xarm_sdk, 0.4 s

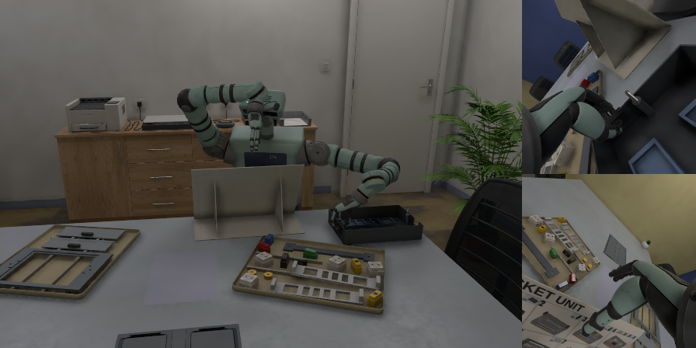R 487 4 348, 0 0 -100, 100 0 0, 81, tips 13 -10 103, 18 89 104, 3 90 105. L 517 321 56, 1 -4 -100, -22 97 -4, 16, tips 13 -24 104, 19 -53 105, 4 -53 105. Base. Camera 2015 208 742, -94 -12 -31, -12 99 0
right.set_servo_cartesian([486.5, 4.3, 347.5, 180.0, 0.1, 89.9])
right.set_gripper_position(850)
right.move_thumb(12.6, -10.4, 103.3)
right.move_index(17.8, 89.0, 104.3)
right.move_middle(3.4, 89.6, 105.3)
left.set_servo_cartesian([516.6, 321.2, 56.3, -177.6, -0.2, -167.0])
left.set_gripper_position(173)
left.move_thumb(12.8, -24.4, 104.2)
left.move_index(18.8, -53.5, 105.1)
left.move_middle(3.8, -53.2, 105.3)
base.move(0.0, 0.0, 0.0)

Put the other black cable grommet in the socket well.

left.set_servo_cartesian([526.5, 314.5, 99.9, -177.5, -0.3, -163.5])
left.set_gripper_position(209)
left.move_thumb(13.0, -23.1, 104.2)
left.move_index(17.8, -55.5, 105.1)
left.move_middle(3.8, -55.8, 105.3)
base.move(0.0, -0.1, 0.0)
